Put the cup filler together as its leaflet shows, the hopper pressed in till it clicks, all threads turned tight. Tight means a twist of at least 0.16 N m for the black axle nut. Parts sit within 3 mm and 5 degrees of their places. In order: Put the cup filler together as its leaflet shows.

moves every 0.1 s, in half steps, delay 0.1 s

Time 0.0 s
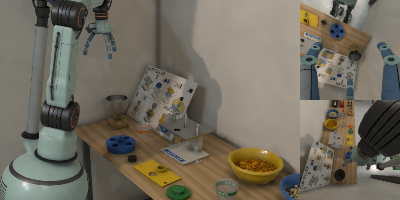C520 R444599682500600500455500589142t500418647i571541647m429541647e425547598

hold
B496497501
B488490503
B477482506
B469476508
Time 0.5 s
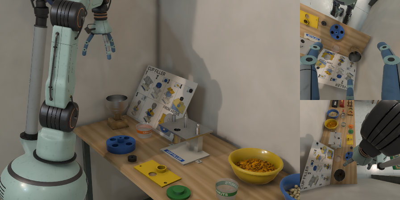C520 R441599677500600500454500589142t500418647i571541647m429541647e423547592

B467474508
B471477507
B480484505
B491493502
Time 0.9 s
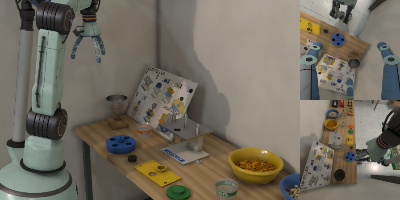C520 R433599662500600501452499588142t500418647i571541647m429541647e417547580

hold
hold
hold
hold
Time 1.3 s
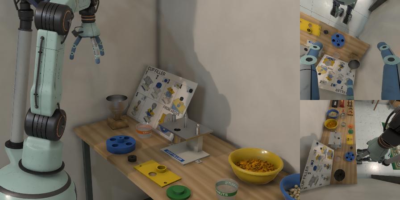C520 R433599662500600500452500588142t500418647i571541647m429541647e416547578

hold
hold
R502492501t500505500i495497500m505497500
R505486498t500512500i490494500m510494500
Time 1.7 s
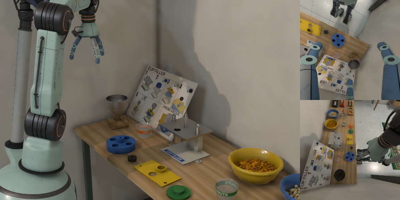C520 R433599662500600500452500588142t500419647i570540647m430540647e416547578

R512496497500498500500i490494500m510494500
R522516494500494500500t500510499i491495499m509495499
R529544493500488500500t500507500i491495500m509495500
R534568491500480500500t500506500i490495500m510495500
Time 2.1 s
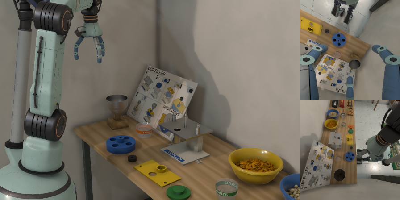C520 R436600661500600501449499586120t500432647i558534647m442534647e416547578

R540584489500474500500t500505500i490494500m510494500
R540594489500472500500t500506500i490494500m510494500
R540598489500470500500t500507500i490494500m510494500
R537598490501470498500t500508500i490494500m510494500
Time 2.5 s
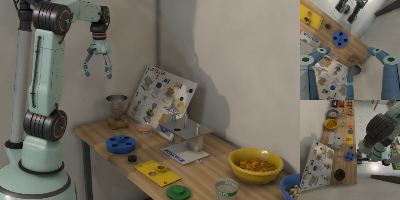C520 R446622659499600500431499572094t500440647i546526647m454526647e416547579

R535600489501470498500t500508500i490494500m510494500
R534600491501472498500t500509500i490494500m510494500
R534600491501472498500t500509500i490494500m510494500
R533600490500470500500t500510500i495497500m505497500
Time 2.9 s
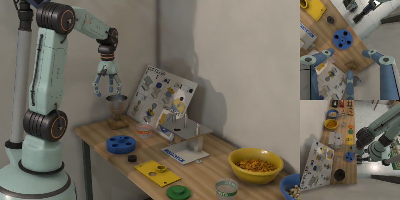C520 R453644657499600500417499556070t500451647i534520647m466520647e418548585

R530600491500470500500t500512500i495497500m505497500
R529602493501470498500t500512500
R527602492501472498500t500504499i492496498m508496498
R524600491501472498500t500517495i477487490m523487490
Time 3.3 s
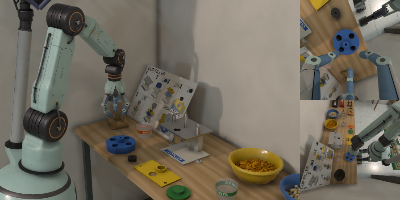C520 R460667655499600500407499536053t500463647i529517647m471517647e425552596

R518590495501480498500t500506499i494496498m506496498
R512578497500488500500t500501501i506503502m494503502
R505554498500494500500
R501532498
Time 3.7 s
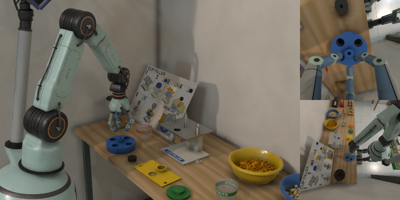C520 R463682654499600500403499525041t500469646i523513645m477513645e432556604

R498514499
hold
hold
hold
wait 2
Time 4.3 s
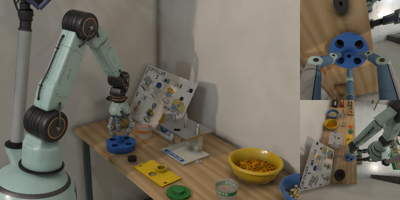C520 R463685654500600500403500525051t500466647i529517647m471517647e433557606

R501508503
R503518503
R503528503
R501534503
R501530503
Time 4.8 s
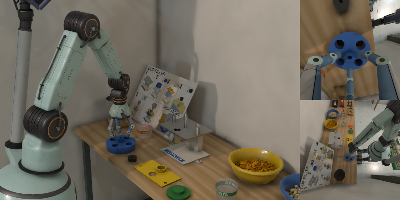C520 R463690655499600500403499525051t500466647i529517647m471517647e436560610

R500520500
hold
R501502498
hold
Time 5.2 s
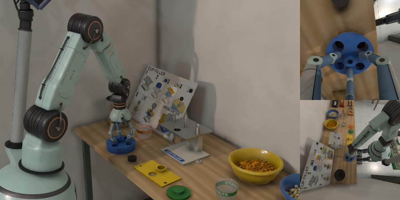C520 R463693655500600500403500525051t500466647i529517647m471517647e437561611

hold
Rt500506500i495497500m505497500
Rt500512500i489494500m511494500
Rt500512500
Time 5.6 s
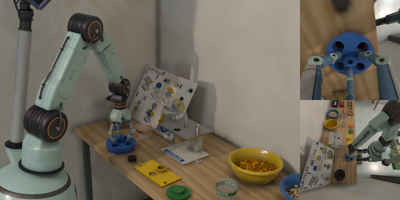C520 R463693655500600500403500525047t500469647i527516647m473516647e437561611

Rt500503499i496498499m504498499
Rt500510496i486492494m514492494
Rt500504499i494497498m505497498
Rt500512496i485491493m515492493
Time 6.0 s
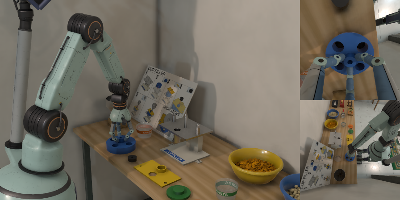C520 R463693655500600500403500525027t500478645i518510646m482510645e437561611

Rt500518492i478488487m522488487
Rt500519491i477487486m523487486
R500492500i477486486
R500480500m523486486
R499464502t500519490i476486485
R499450502i476485485m524486485
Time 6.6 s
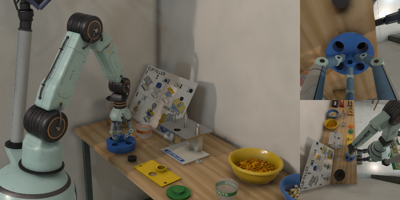C520 R463690655500600500403500525024t500480646i517510646m483510645e435559609

R500440500t500521489i474485483m525485484
R500438500i474484482m526485483
R500454500
R502472501
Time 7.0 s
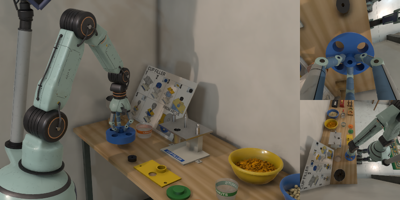C520 R463679655500600500403500525024t500480646i517511646m483510645e431555603

R502486501
hold
hold
hold
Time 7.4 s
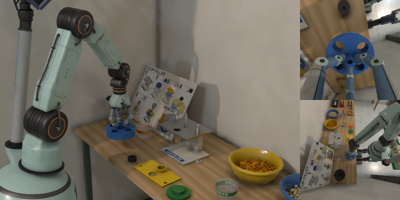C520 R463676655500600500403500525024t500480646i517510645m483510645e430554602

R500488500
R501476498
R510456498
R521440496498504499500
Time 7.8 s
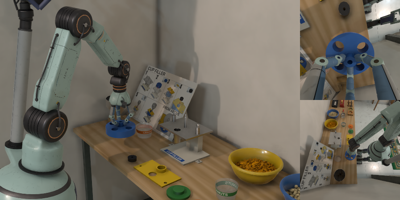C520 R464671655500600500403500525024t500480646i517510645m483510645e428553599

R543432491498510499500
R563430486500514500500
R579434484500514500500
R584440482498516499500
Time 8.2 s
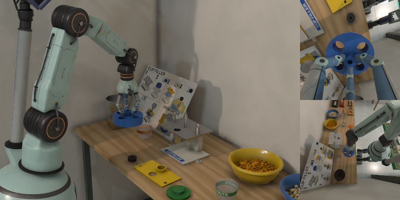C520 R477656652500600500406500534024t500480646i517510645m483510645e427552595

R587446481498516499500
R588450479500516500500
R590454478501516498500t500522488m525484483
R592456479499516497500
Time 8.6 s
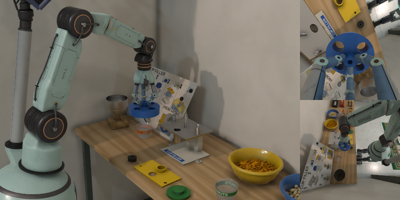C520 R496645648500600500411500545024t500480646i517510645m483510645e433554596

R594460480498514499500
R597466479498514499500
R597472477498516499500
R597478479499516497500
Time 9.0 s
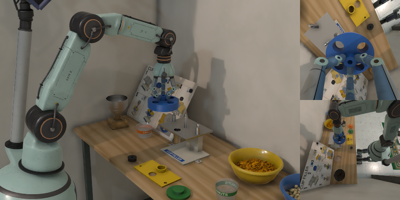C520 R514637643499600499415500553024t500480645i517511645m483510645e441558599

R591490481501514498500
R582502482501512498500
R558520486
R532534492498504499500
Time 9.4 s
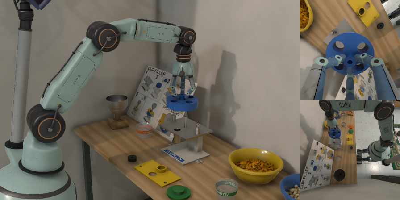C520 R534637639500600499421500561024t500480645i517511645m483510645e456568602

R512532497
R503524499
R498512499501500498500
Ri475483483
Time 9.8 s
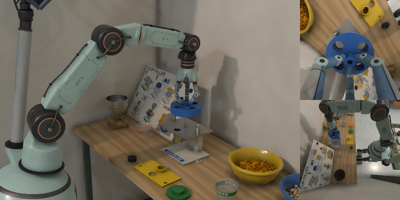C520 R535643638500600498422501562024t500480645i517511645m483510645e458570603

hold
hold
hold
R501506503
R502514505
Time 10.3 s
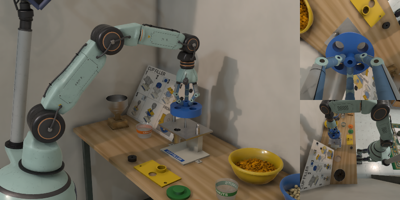C520 R535643638500600499422501562024t500480645i517510646m483510645e458570602

R500520504
R500522500
R498522499
R500526500
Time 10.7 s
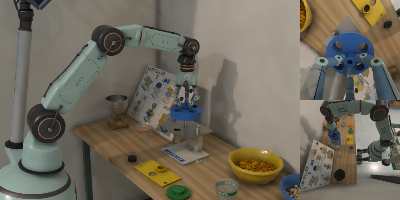C520 R535647639500600499422501562024t500480645i517510646m483510645e458571603

R500534500
R500542500
R498542499
R498538499
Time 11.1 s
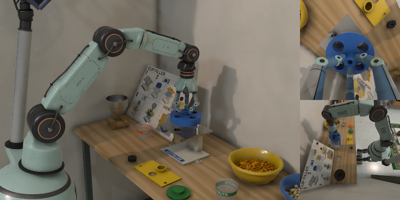C520 R535656639500600499422501562024t500480645i517510646m483510645e460572604

R500526500
R500516500
R500508500
hold
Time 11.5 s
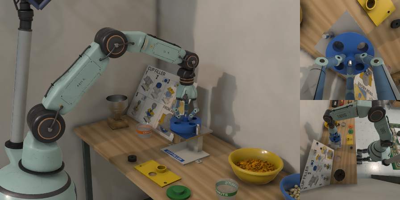C520 R535661639500600499422501562024t500480645i517510646m483510645e461573604

hold
Rt500512495i486491493m513491493
R500500500t500499500i499500500m501500500
Rt500498500i502501500m498501500
R500498500t500496500i503502500m497502500
R500488500t500490500i509505500m490506500
R500476500t500484500i514508500m485509500
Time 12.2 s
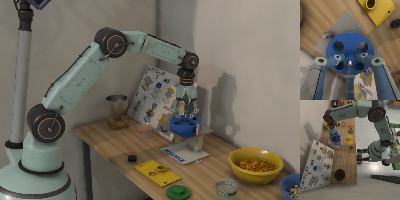C520 R535660639500600499422501562031t500476646i520512646m480511646e460573604

R499458497t500488501i511506501m488507501
R493444490500504500500m494503501
R482448472500512500500t500499500
R467464451500522500500
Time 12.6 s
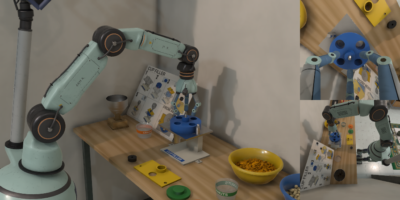C520 R535652638500600499423501563058t500463647i531518647m468519646e458570603

R454488432500530500500
R445510421500534500500
R444528419500536500500
R447540422499536502500
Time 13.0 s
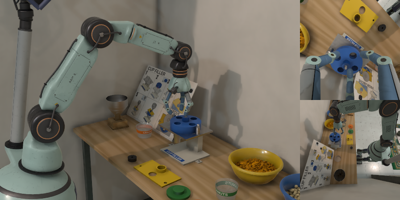C520 R525649625501600499437501578058t500463646i532518647m468518647e448561595

R449554427499536502500
R453562433500536500500
R459572440500536500500
R462580446500536500500
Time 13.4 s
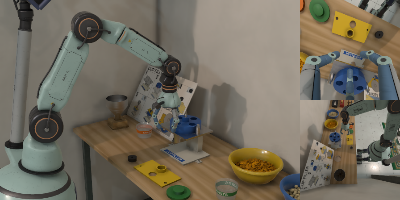C520 R514660609500600500461500592058t500463646i532518647m468518647e441556590

R472586459499534502500
R481590474499530502500
R489582486500518500500
R496566494
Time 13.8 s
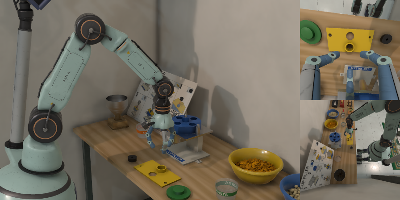C520 R508681599499600500487500599058t500463646i532518647m468518647e448559589

R498546499
R500532500
R500516500
hold
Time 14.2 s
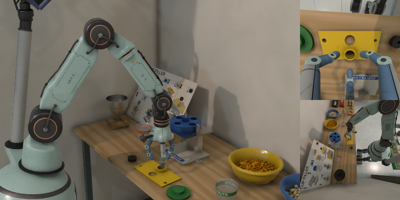C520 R508690599500600500488500599058t500463646i532518647m468518647e452562590

hold
hold
hold
R501508503
R501518503
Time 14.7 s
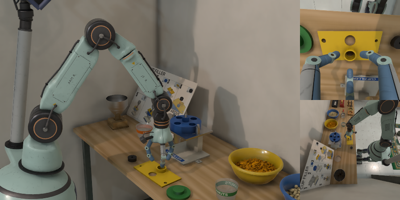C520 R508692599500600500488500599058t500463646i532518647m468518647e453563590

R501530503
R501536503
R502530501
R500520500
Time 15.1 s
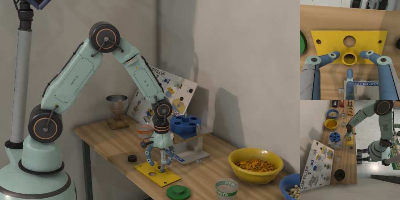C520 R508698599500600500488500599058t500463646i532518647m468518647e457566592

R498510499
hold
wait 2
Rt500511501i489494500m511494500
hold
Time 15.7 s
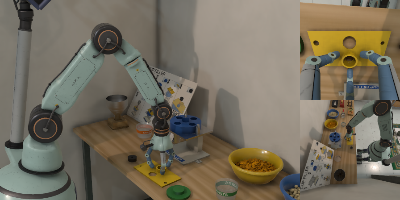C520 R508699599500600500488500599058t500463646i532518647m468518647e458567592

Rt500511500
Rt500504498i494496498m506497498
Rt500508496i490494495m510493495
Rt500512495i485491492m516490492
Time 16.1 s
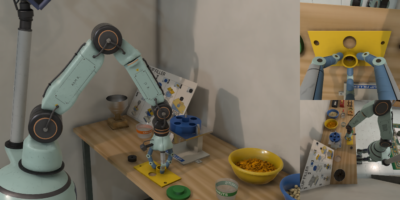C520 R508699599500600500488500599039t500472647i523514647m476514647e458567592

R500496500t500510496i488494494m512492494
R500486500i489494496
R502472501
R502456501
